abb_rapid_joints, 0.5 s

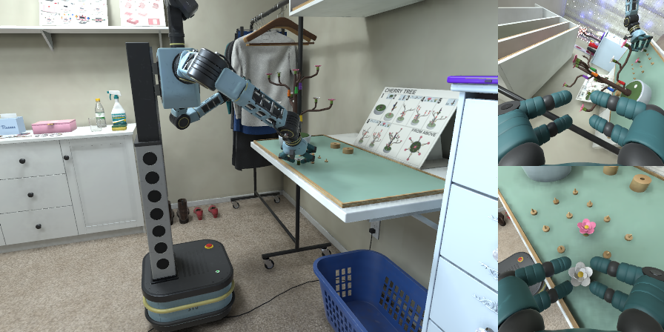R joints 72 92 -107 98 145 -34 1, 436 -384 849, 45 55 -70, 78 -63 0, 21, tips 19 -19 109, 19 18 109, -19 19 109, -19 -19 109. L joints -9 17 24 121 115 -74 -39, 422 199 1091, 42 -89 18, -32 -33 -89, 20, tips 19 18 109, 19 -18 109, -19 -19 109, -19 19 109. Torso joints 704. Base. Camera -69 -1425 1168, 27 92 -29, 96 -29 -3
T_ROB_R: MoveAbsJ [71.6,91.8,-106.6,98.1,145.4,-34.1,1.3], vmax, fine, tool0;
T_ROB_R: g_MoveTo 20.9;
T_ROB_R: Set_thumb [18.6,-18.7,109.1];
T_ROB_R: Set_index [18.6,18.5,108.9];
T_ROB_R: Set_middle [-18.6,18.7,109.1];
T_ROB_R: Set_ring [-18.6,-18.8,109.2];
T_ROB_L: MoveAbsJ [-8.9,17.3,24.1,121.0,115.0,-73.5,-38.6], vmax, fine, tool0;
T_ROB_L: g_MoveTo 20.3;
T_ROB_L: Set_thumb [18.6,18.2,109.3];
T_ROB_L: Set_index [18.6,-18.3,109.1];
T_ROB_L: Set_middle [-18.6,-18.8,109.0];
T_ROB_L: Set_ring [-18.6,18.6,109.4];
Set_torso [704.4];
Set_base [0.0,0.0,0.0];

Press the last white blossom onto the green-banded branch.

T_ROB_R: MoveAbsJ [71.0,88.9,-106.7,97.8,144.7,-31.5,2.9], vmax, fine, tool0;
T_ROB_R: Set_thumb [18.6,-18.7,109.0];
T_ROB_R: Set_index [18.6,18.5,108.8];
T_ROB_R: Set_middle [-18.6,18.3,109.4];
T_ROB_R: Set_ring [-18.6,-18.7,109.3];
T_ROB_L: MoveAbsJ [-8.9,17.2,24.1,121.1,115.1,-73.5,-38.6], vmax, fine, tool0;
T_ROB_L: g_MoveTo 20.6;
T_ROB_L: Set_thumb [18.6,18.8,108.6];
T_ROB_L: Set_index [18.6,-18.1,109.0];
T_ROB_L: Set_middle [-18.6,-18.7,108.5];
T_ROB_L: Set_ring [-18.6,18.5,109.5];
